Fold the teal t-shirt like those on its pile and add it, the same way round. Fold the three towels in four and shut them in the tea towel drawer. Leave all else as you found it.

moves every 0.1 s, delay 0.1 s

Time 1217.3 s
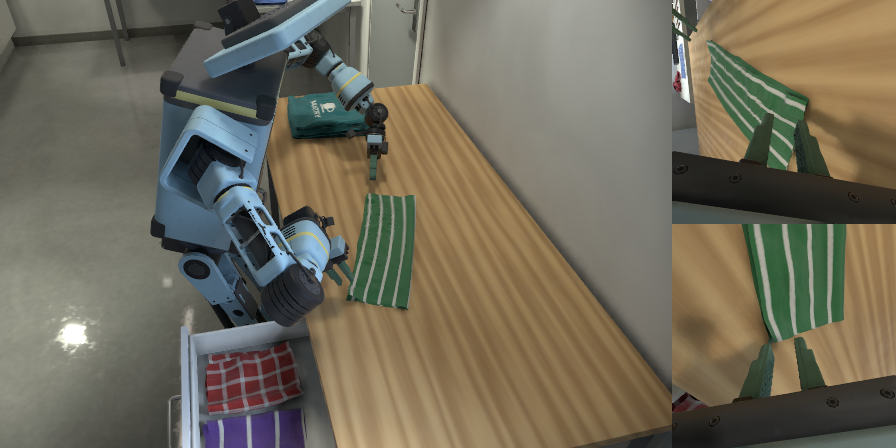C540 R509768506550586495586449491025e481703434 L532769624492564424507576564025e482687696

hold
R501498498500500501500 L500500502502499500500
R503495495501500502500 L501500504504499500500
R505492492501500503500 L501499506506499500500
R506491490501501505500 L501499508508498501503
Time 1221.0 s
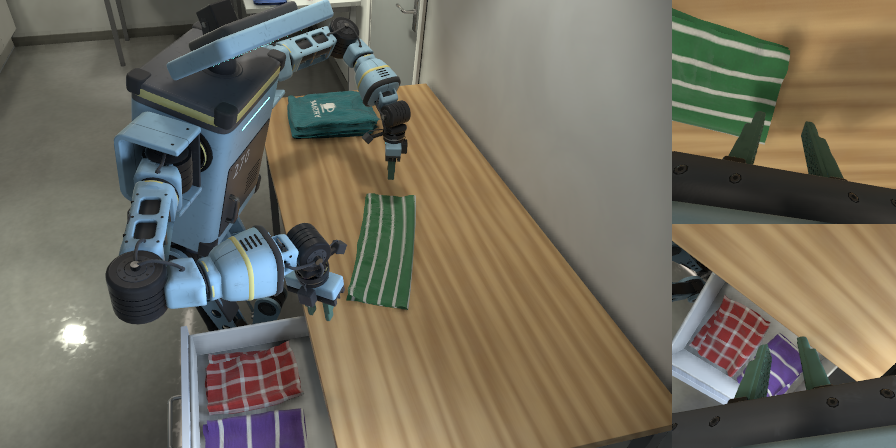C540 R491735449510599510589495454031e416675412 L547763620500600500508500600043e508670675

hold
hold
hold
hold
hold
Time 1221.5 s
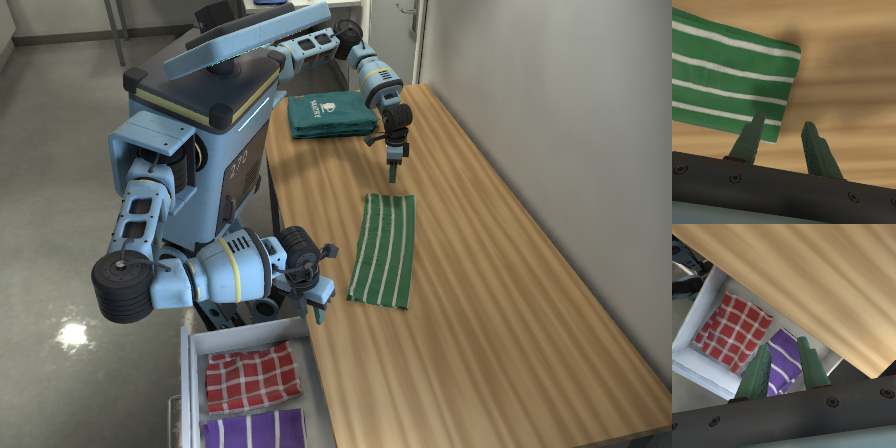C540 R489735447510599509588496452031e412675413 L548763618500600500510500600043e509670673

hold
hold
L500509499
L500517498499500500500e502512498
L501522499
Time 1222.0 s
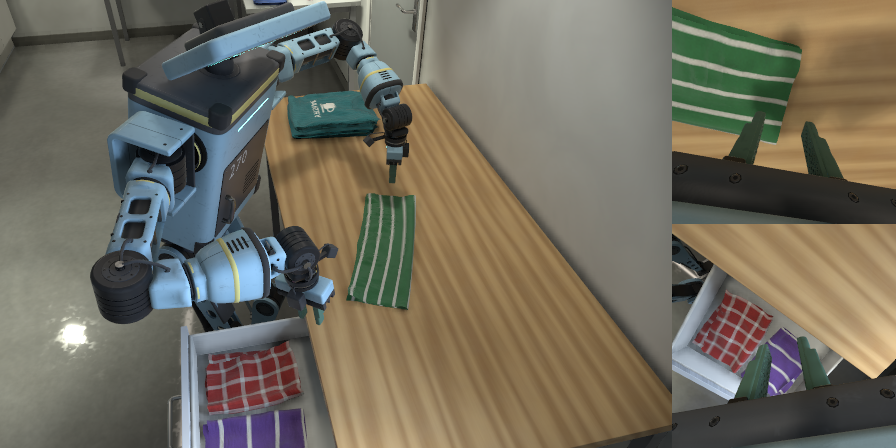C540 R488735447510599509588496452031e412675413 L548764617500600500510500600043e510670673

L501521500498500500500
L501521498
L501521498499500500500
L501521499
L500520500
